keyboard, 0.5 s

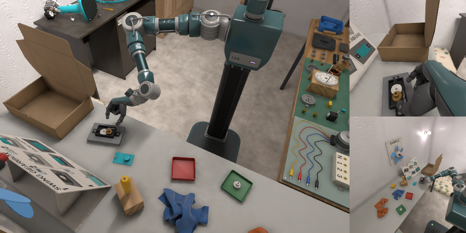R -237 772 627, -39 76 -52, -80 0 60, 29, tips 15 16 124, 15 77 126, 6 43 74, -10 41 66, -21 39 59. Base. Camera 1645, 4 76 65, 100 -5 0

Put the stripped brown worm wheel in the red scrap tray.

> a12 f25 s16 x13 thumb -1 8 0 index 0 -12 0
